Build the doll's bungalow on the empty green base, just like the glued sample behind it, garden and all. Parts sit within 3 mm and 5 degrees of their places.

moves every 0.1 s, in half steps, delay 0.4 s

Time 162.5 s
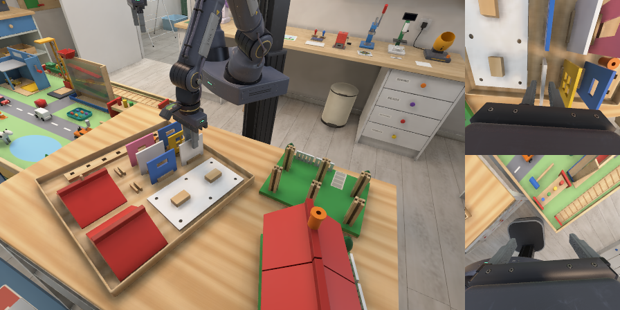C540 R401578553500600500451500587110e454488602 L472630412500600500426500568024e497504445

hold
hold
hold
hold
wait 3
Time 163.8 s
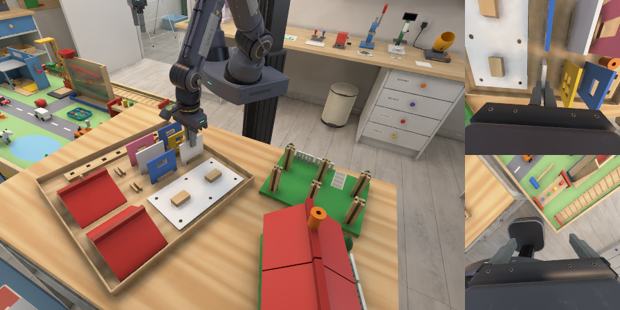C540 R401578553500600500451500587110e454488602 L472630412500600500426500568005e497504445

L577452458499530502500
L588460451500534500500
L590462452500534500500
L587464453500532500500
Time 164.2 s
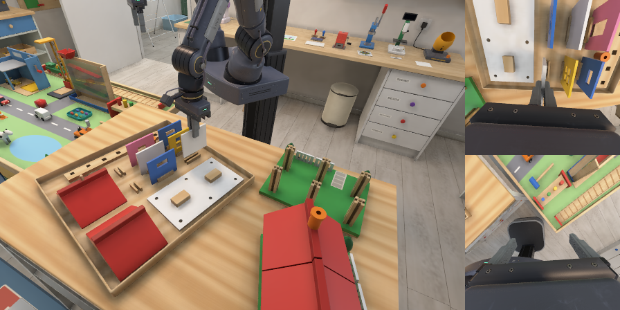C540 R401578553500600500451500587110e454488602 L476617410500600500431500572005e505499449

L590462452498534499500
L591462450497534501500
L588462451499534502500
L588464451500534500500
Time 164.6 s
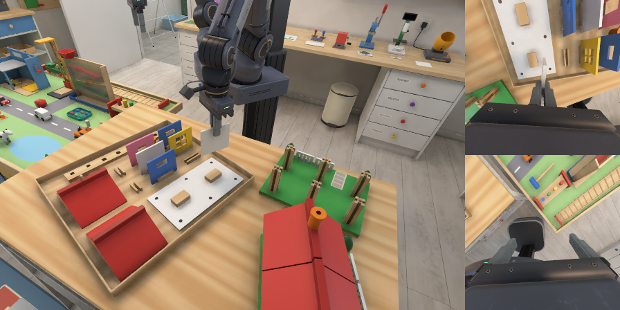C540 R401578553500600500451500587110e454488602 L494609399499600500450499587005e518496450

L588466451498536499500
L590472452498536499500
L593474451499536502500
L593480451499534502500
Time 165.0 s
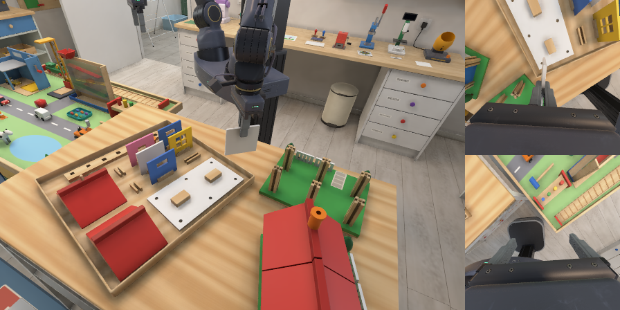C540 R401578553500600500451500587110e454488602 L514601389498600500473499596005e526495451

L593482449500536500500
L591486450500536500500
L593488451499536502500
L595490450497536501500
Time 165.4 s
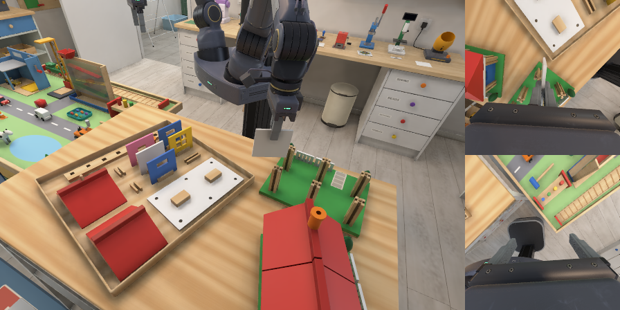C540 R401578553500600500451500587110e454488602 L533595378497600500499500600005e529498447

L593490451497536501500
L587492455500534500500
L579498459500530500500
L553516471498520499500
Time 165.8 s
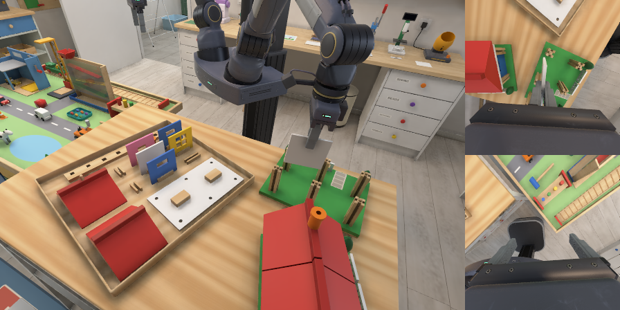C540 R401578553500600500451500587110e454488602 L553592366496600502525499597005e534506438

L533532485498512499500
L513532494
L504524499
L499512502
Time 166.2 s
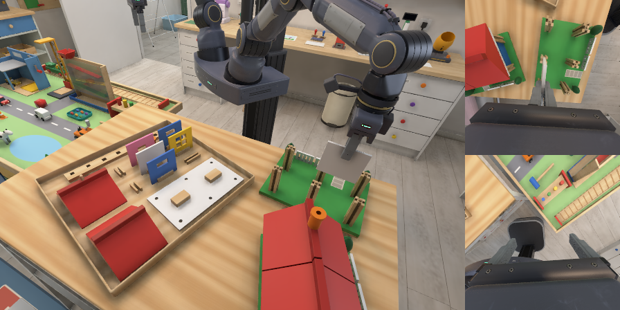C540 R401578553500600500451500587110e454488602 L571592357496600503547500588005e542519428

hold
hold
hold
hold
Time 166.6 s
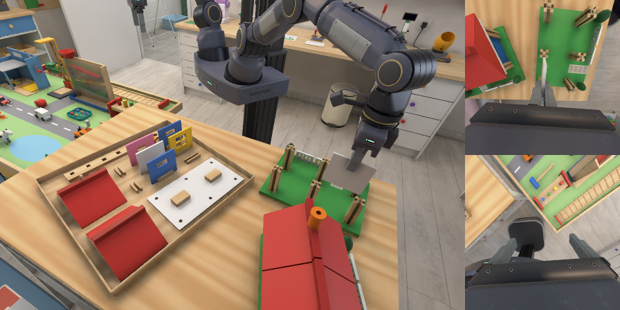C540 R401578553500600500451500587110e454488602 L573599355496600502550500587005e545525425

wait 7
L501504504499502502500
L501512504
L501516503
L499514502
L499510504
